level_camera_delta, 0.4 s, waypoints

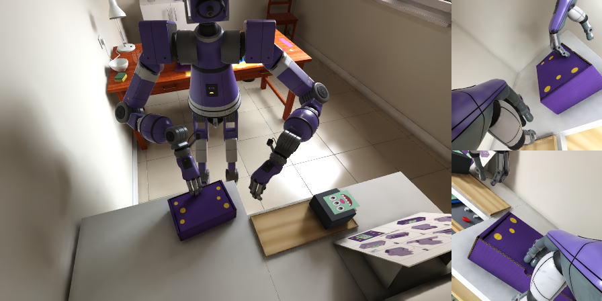R -131 761 493, 4 100 -9, 40 -9 -91, 59, tips 15 10 125, 21 83 125, 4 84 125, -13 85 122. L 117 719 427, -6 94 -32, 79 24 56, 14, tips 15 -32 124, 21 -61 125, 4 -61 125, -12 -62 122. Base. Camera 1644, -1 75 67, 100 1 0

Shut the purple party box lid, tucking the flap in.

R500488501502500501504t500499499i501504500m500502501r500500500 L500500499500500500501t500501500i500499500 B500500500
